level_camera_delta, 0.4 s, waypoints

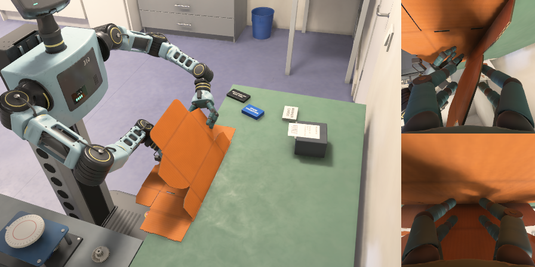R -100 940 906, 78 55 -30, 36 -1 93, 39, tips 18 -29 131, 19 27 131, -19 28 131, -19 -28 131. L -51 853 1035, -4 48 -88, 96 -23 -17, 39, tips 19 28 131, 19 -28 131, -19 -28 131, -19 28 131. Base. Camera 1770, -4 65 75, 100 7 0

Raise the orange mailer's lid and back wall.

R501509499500500501503t503502500i500504502m500500500r500500500 L489507505503505495498t500497499i500500500m500500500r500501500 B500500500
